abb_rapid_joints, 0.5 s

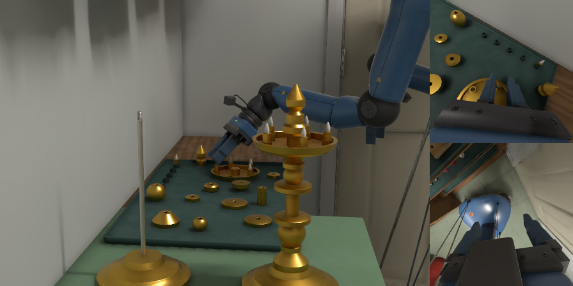R joints 0 -26 132 0 -106 0, 272 -215 843, 0 0 -100, 0 -100 0, 94. L joints -14 8 88 -40 -74 -116, 584 231 840, 49 51 -71, 73 -69 0, 25. Torso joints 693. Base. Camera -180 1589 1230, 48 -85 -22, -87 -49 0
T_ROB_R: MoveAbsJ [-0.1,-25.7,131.7,0.0,-106.1,0.1], vmax, fine, tool0;
T_ROB_R: g_MoveTo 94.0;
T_ROB_L: MoveAbsJ [-14.0,8.2,87.5,-39.9,-73.9,-115.7], vmax, fine, tool0;
T_ROB_L: g_MoveTo 25.3;
Set_torso [692.9];
Set_base [0.0,0.0,0.0];

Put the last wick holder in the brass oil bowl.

T_ROB_L: MoveAbsJ [-8.1,17.7,77.5,-28.4,-59.2,-138.2], vmax, fine, tool0;
T_ROB_L: g_MoveTo 29.3;
Set_base [0.1,0.0,0.0];
